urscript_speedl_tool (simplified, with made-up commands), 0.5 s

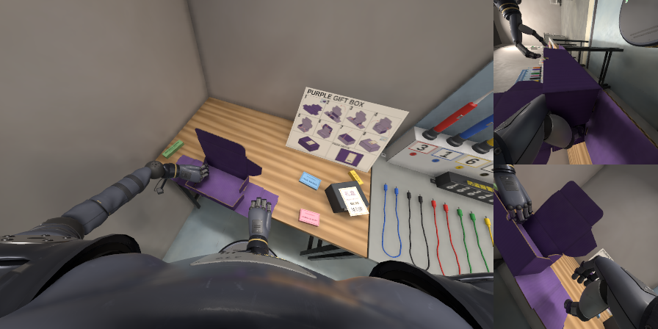R 43 634 176, 20 83 52, -5 -52 85, 40, tips 15 19 124, 21 75 125, 4 75 125, -13 75 122, -27 77 109. L -205 702 385, 36 67 65, -88 0 48, 0, tips 15 -36 123, 22 -50 126, 4 -47 124, -13 -47 122, -28 -49 110. Base. Head 5 59. Camera 723, 0 85 52, 100 0 0

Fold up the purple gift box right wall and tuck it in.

right: speedl(in_tool([-0.042, -0.104, 0.042, -0.34, -0.12, 0.70]), a=5)
right: rq_move(148)
right: set_thumb([0.000, 0.000, 0.000])
right: set_index([0.000, 0.000, 0.000])
right: set_middle([0.000, 0.000, 0.000])
right: set_ring([0.000, 0.000, 0.000])
right: set_little([0.000, 0.000, 0.000])
left: speedl(in_tool([0.000, 0.000, 0.000, 0.00, 0.00, 0.00]), a=5)
left: rq_move(255)
left: set_thumb([0.000, 0.000, 0.000])
left: set_index([0.000, 0.000, 0.000])
left: set_middle([0.000, 0.000, 0.000])
left: set_ring([0.000, 0.000, 0.000])
left: set_little([0.000, 0.000, 0.000])
set_base([0.000, 0.000, 0.000])
set_head([0.00, 0.00])
